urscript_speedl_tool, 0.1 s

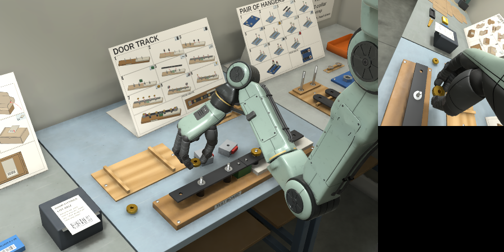R 50 841 1041, 0 100 0, -95 0 -32, 19, tips 20 37 148, 30 76 149, 8 75 149, -13 52 68. Base. Camera 1812, 2 57 82, 100 -4 0

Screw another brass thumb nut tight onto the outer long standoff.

speedl(in_tool([0.000, 0.000, 0.000, 0.00, 0.00, 0.00]), a=5)
rq_move(245)
set_thumb([-0.011, -0.009, 0.006])
set_index([0.000, 0.000, 0.000])
set_middle([0.000, 0.000, 0.000])
set_ring([0.000, 0.000, 0.000])
set_base([-0.126, 0.000, 0.00])
